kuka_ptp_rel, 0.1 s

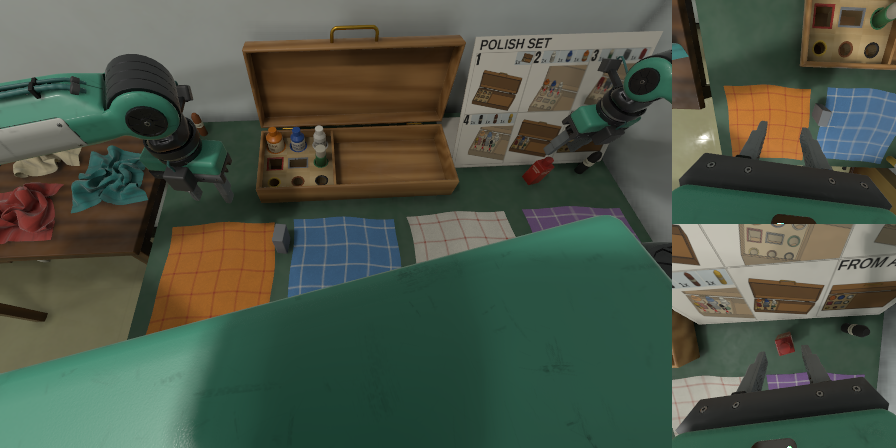R joints 53 99 -71 103 90 -61 11, 430 -644 905, 18 -1 -98, -9 -100 0, 50. L joints 90 40 -93 124 87 -87 64, 456 123 973, 3 0 -100, -35 -94 -1, 48. Torso joints 638. Base. Head -15 62. Camera 116 -19 1409, 45 -12 -88, -26 -97 0

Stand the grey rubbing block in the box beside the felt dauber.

L: PTP_REL {A1 -0.17, A2 -2.39, A3 -0.20, A4 0.34, A5 -0.67, A6 0.32, A7 2.76}
